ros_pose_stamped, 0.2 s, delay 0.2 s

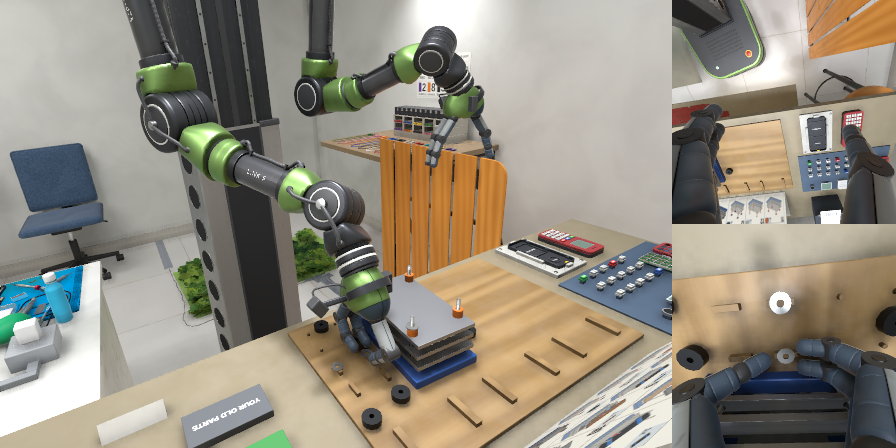R 505 -135 13, 0 0 -100, -98 21 0, 24, tips 0 -21 129, 12 20 130, -12 20 130. L 371 320 222, 0 0 -100, 44 90 0, 126, tips 0 75 145, 12 -74 147, -12 -74 147. Base. Camera 857 -473 429, -71 60 -37, 66 75 -7
right_pose: {position: {x: 0.5051, y: -0.1349, z: 0.0125}, orientation: {x: -0.629, y: 0.777, z: 0.000, w: 0.000}}
right_gripper: {position: 0.0241}
right_thumb: {thumb_x: 0.0000, thumb_y: -0.0213, thumb_z: 0.1293}
right_index: {index_x: 0.0115, index_y: 0.0201, index_z: 0.1302}
right_middle: {middle_x: -0.0115, middle_y: 0.0197, middle_z: 0.1304}
left_pose: {position: {x: 0.3710, y: 0.3202, z: 0.2216}, orientation: {x: -0.228, y: -0.974, z: -0.002, w: 0.001}}
left_gripper: {position: 0.1261}
left_thumb: {thumb_x: 0.0000, thumb_y: 0.0752, thumb_z: 0.1454}
left_index: {index_x: 0.0115, index_y: -0.0741, index_z: 0.1465}
left_middle: {middle_x: -0.0115, middle_y: -0.0741, middle_z: 0.1465}
base: {forward: 0.0000, left: 0.0000, turn_left: 0.000}

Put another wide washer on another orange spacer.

right_pose: {position: {x: 0.5049, y: -0.1347, z: 0.0127}, orientation: {x: -0.629, y: 0.778, z: 0.000, w: 0.001}}
right_gripper: {position: 0.0092}
right_thumb: {thumb_x: 0.0000, thumb_y: -0.0129, thumb_z: 0.1293}
right_index: {index_x: 0.0115, index_y: 0.0128, index_z: 0.1302}
right_middle: {middle_x: -0.0115, middle_y: 0.0115, middle_z: 0.1304}
left_pose: {position: {x: 0.3711, y: 0.3202, z: 0.2215}, orientation: {x: -0.228, y: -0.974, z: -0.002, w: 0.001}}
base: {forward: 0.0000, left: -0.0001, turn_left: 0.000}
